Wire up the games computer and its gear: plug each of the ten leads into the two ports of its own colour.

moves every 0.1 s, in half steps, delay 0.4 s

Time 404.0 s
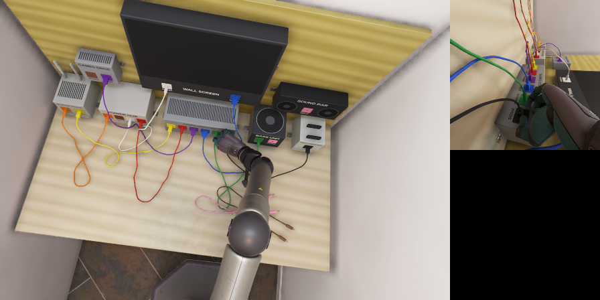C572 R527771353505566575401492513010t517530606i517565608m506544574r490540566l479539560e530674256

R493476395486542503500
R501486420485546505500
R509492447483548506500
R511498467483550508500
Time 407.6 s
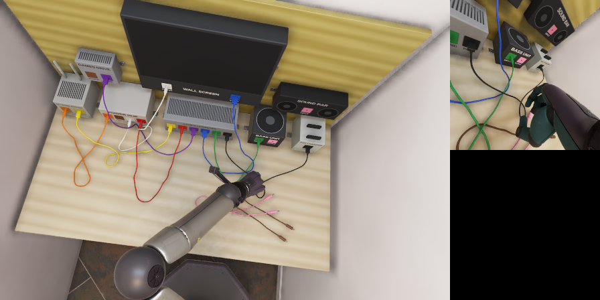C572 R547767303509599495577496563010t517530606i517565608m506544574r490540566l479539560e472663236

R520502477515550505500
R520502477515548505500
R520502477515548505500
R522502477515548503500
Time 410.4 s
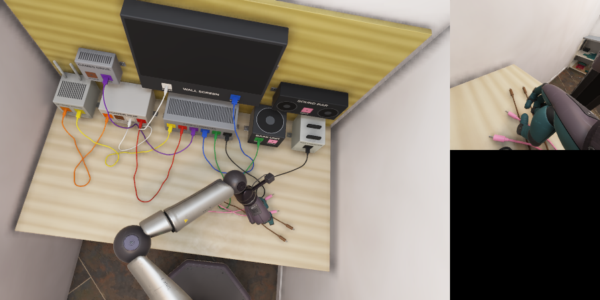C572 R566772282548586516533499406003t517534604i518561606m507543573r490540565l479539558e457717251

R502508498
Rt500498501
hold
hold
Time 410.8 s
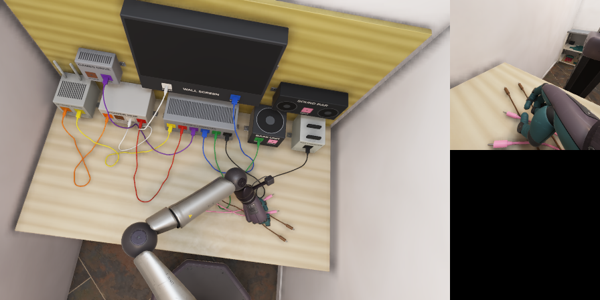C572 R567779282553584510519500402002t518534605i518560607m507543573r490540565l478539558e460724253

hold
hold
hold
R502500500
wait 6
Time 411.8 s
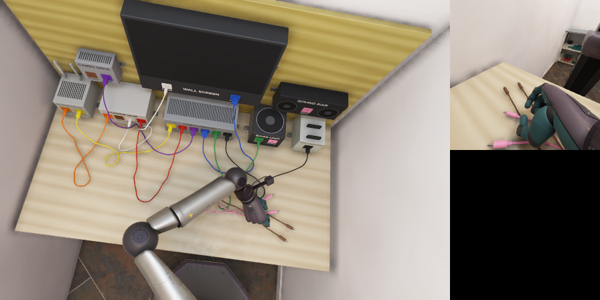C572 R567780282553584509518500402006t517532606i518563608m507544574r490540566l478539559e461725254

R515508501
R529518502502498500500
R542528503
R544532505
R536532504
R523530503
R514526499
R508524500
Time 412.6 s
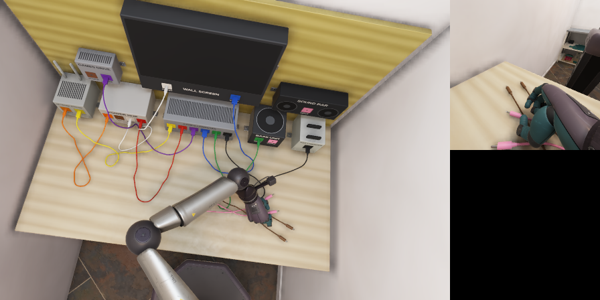C572 R570782282554584510519500402006t517532606i518563608m507544574r490540566l478539559e463726255

R506516499
hold
hold
R502502498t500505500i500496501
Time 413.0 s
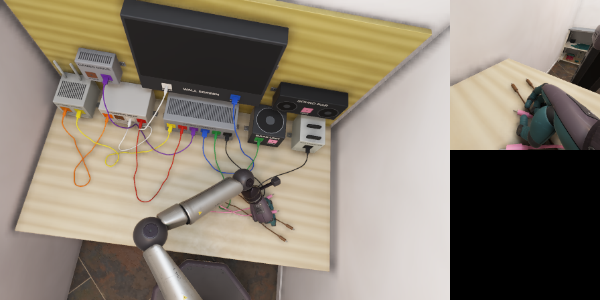C572 R575787283554584510519500402006t517532606i518563608m507544574r490540566l478539559e467729258

hold
Ri500495500
R502502500i501494500
Rt501500499i501496498
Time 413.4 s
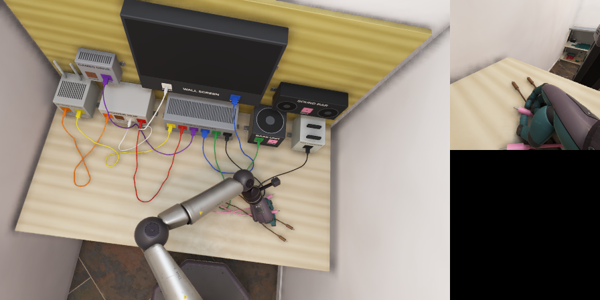C572 R575789283554584510519500402006t517532606i518562607m507544574r490540566l478539559e468730258

Rt501508495i502490494m500500497r500500498l501500498
Rt502516490i503484489r500500497
Rt502517489i503483489m500500497r500500497l501501497
Rt502516490i503484490m500500497r500500497
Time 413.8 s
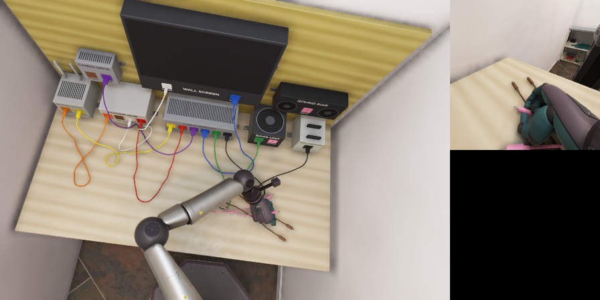C572 R575789283554584510519500402001t517536607i518559609m507544574r490540566l478539559e468730258

Rt502516491m500500497r500500497l501500498
R502502498m500500497r500500497l500500498
Rm500500497r500500497l500500498
hold
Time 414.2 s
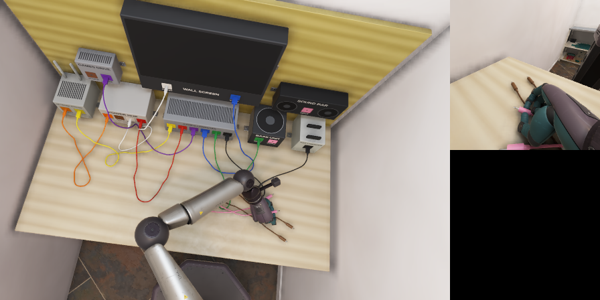C572 R576789283554584510519500402000t518537605i519556607m507544571r490540564l479540557e468730258

Rt502516490i503483490m500500497r500501497l500501498
hold
hold
R500488498t502517490m500501498r500501498l500501498
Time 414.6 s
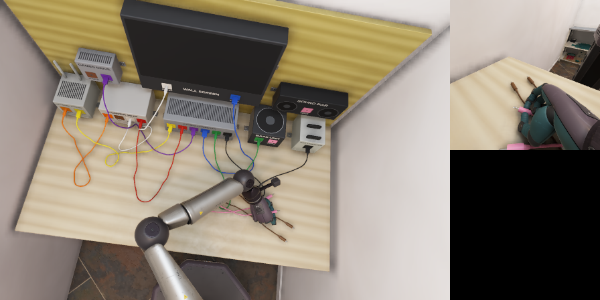C572 R576789283554584510519500402000t518537605i519556607m507544567r490540560l479540554e468730258

R500476498
R500458498502498500500
R498442498502496498500r499502499e486480493
R494420499501492496500
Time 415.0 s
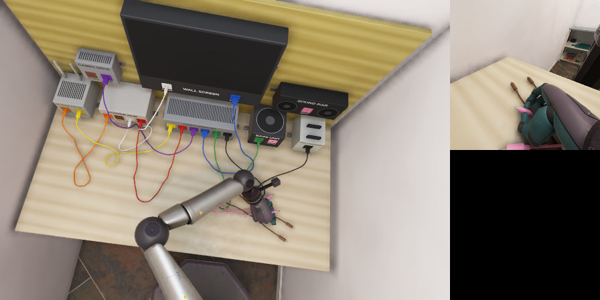C572 R576789283554584510519500402000t518537605i519556607m507544565r490541558l478541552e468730258

R487402499501490494500
R481386498503488493500
R475376497502488491500
R465370498504486489500e448450458
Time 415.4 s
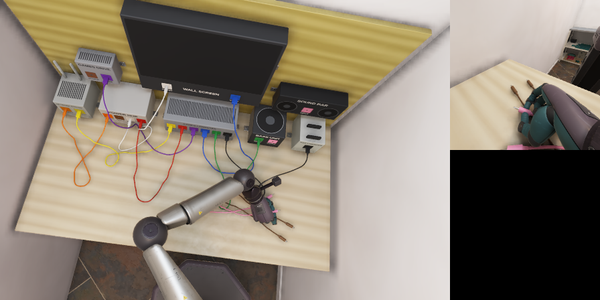C572 R575784283554584511520501402000t517537605i519556607m507545563r490542556l478542551e467727257

R456368497503484487500e442456449
R448368495505482487500e440462444
R444366496505480487500e439464438
R439368495505480487500
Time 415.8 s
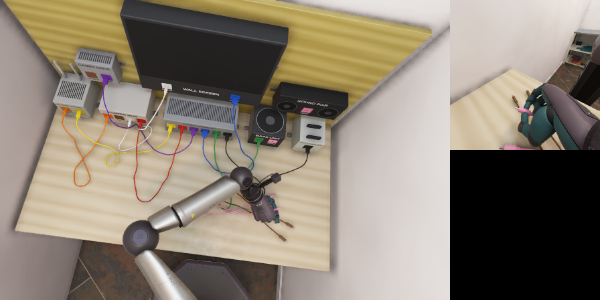C572 R573768283556582515526501403000t517537605i519556607m507545563r490543556l478542551e461720254

R438370495505478487500
R437370493505478487500
R438370495507478486500
R438370495507480486500
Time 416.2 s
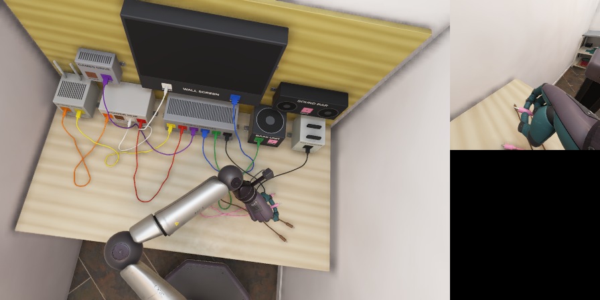C572 R565746283559577523535501406000t517537605i519556607m507545563r490543556l478542551e451713245

R438370495507480486500
R438370495507480486500
R437370493509480486500
R437370493510480488500
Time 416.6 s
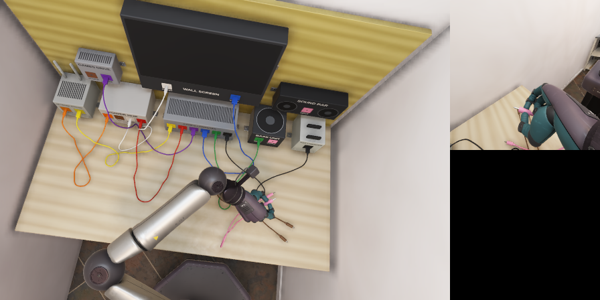C572 R555725283561572533546501411000t517537605i519556607m507545563r490543556l478542551e442706234

R438370495510478488500
R438370495510478488500
R439370495510478488500
R439370495510480488500
